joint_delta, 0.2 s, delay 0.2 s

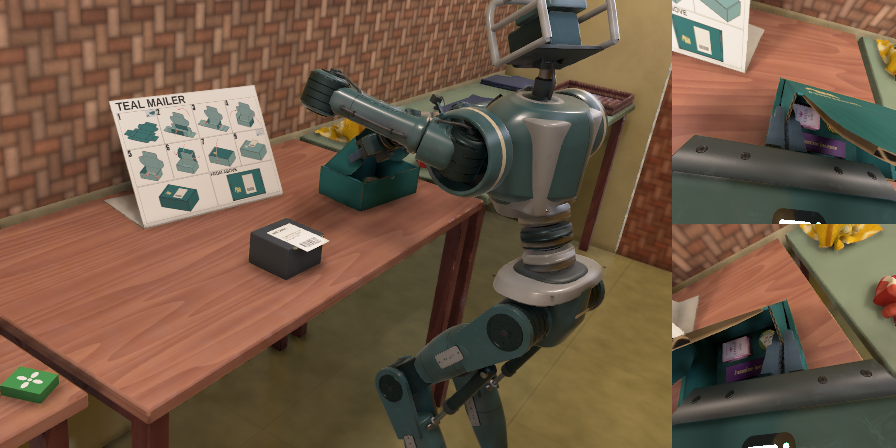R joints 83 44 -91 134 -149 89 95, 466 -127 133, 78 2 -62, -3 -100 -7, 4. L joints 106 29 -112 129 -137 84 113, 465 86 134, 77 3 -64, 6 -100 3, 2. Torso joints 323. Base. Camera -705 1387 723, 62 -67 -41, -70 -71 10

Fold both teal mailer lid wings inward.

R499502501506503503503518 L494500496504485503511498 B500500500
